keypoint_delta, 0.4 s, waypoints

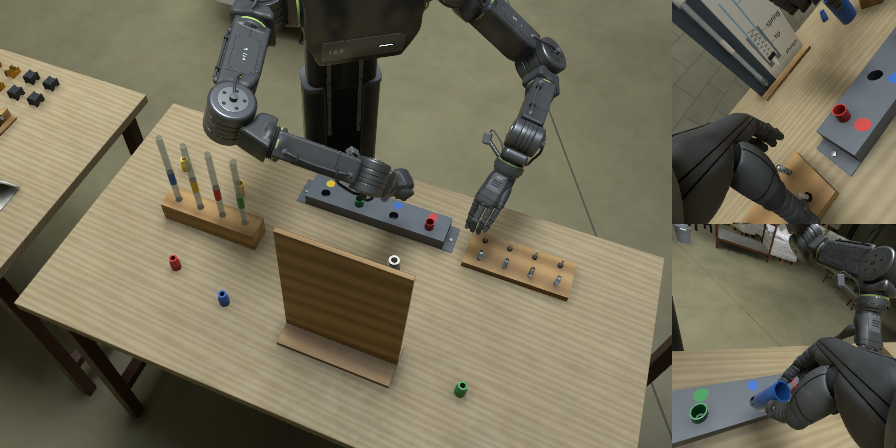R 118 1119 876, -16 95 25, 90 4 44, 9, tips 13 24 104, 13 52 105, 5 38 53, -8 36 47, -18 35 43. L 332 1175 858, 0 100 0, 61 0 79, 81, tips 13 10 103, 18 -89 104, 3 -90 105, -11 -90 102, -24 -88 86. Base. Camera 1287, 0 82 57, 100 0 0

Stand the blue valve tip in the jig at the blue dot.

R531581521504500499485498498t501511496i502489496m500500500r500500500l501499501 L500500500501500500501500500 B500500500
